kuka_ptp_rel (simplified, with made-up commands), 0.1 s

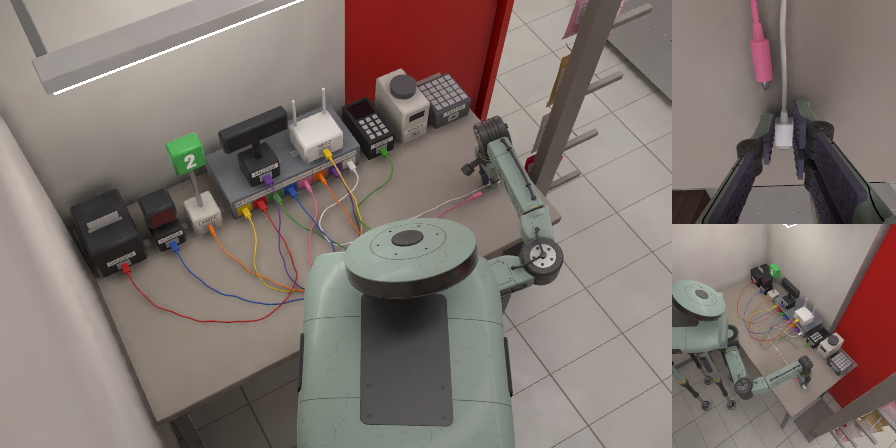R joints 80 100 -80 100 90 -97 83, 690 -284 23, 9 -17 -98, 89 45 0, 16. Torso joints 572. Base. Camera -577 99 1771, 54 2 -84, 3 -100 -1

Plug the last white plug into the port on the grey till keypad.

PTP_REL {A1 -0.20, A2 0.58, A3 0.90, A4 -0.58, A5 0.65, A6 -0.81, A7 -0.50}
GRIP(0.0)
